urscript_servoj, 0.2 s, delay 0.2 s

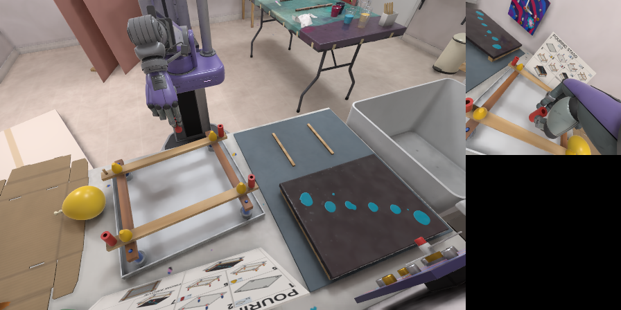R joints 12 114 45 6 -77 -9, 633 -86 226, 0 0 -100, 100 -4 0, 10, tips 15 35 121, 23 60 122, 6 60 122, -8 28 65, -17 31 57. Torso joints 513. Base. Camera 1147 -75 639, -62 19 -76, 32 95 -3
servoj([0.2058, 1.9897, 0.045, 0.1083, -1.3498, -0.1571])
rq_move(227)
set_thumb([0.015, 0.035, 0.121])
set_index([0.023, 0.060, 0.122])
set_middle([0.006, 0.060, 0.122])
set_ring([-0.008, 0.028, 0.065])
set_little([-0.017, 0.031, 0.057])
set_torso([0.513])
set_base([0.000, 0.000, 0.0000])

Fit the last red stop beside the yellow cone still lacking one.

servoj([0.3898, 1.9840, 0.078, 0.1547, -1.3566, -0.2352])
rq_move(255)
set_thumb([0.018, 0.052, 0.115])
set_index([0.022, 0.051, 0.120])
set_middle([0.005, 0.051, 0.119])
set_ring([-0.008, 0.028, 0.064])
set_little([-0.017, 0.031, 0.058])
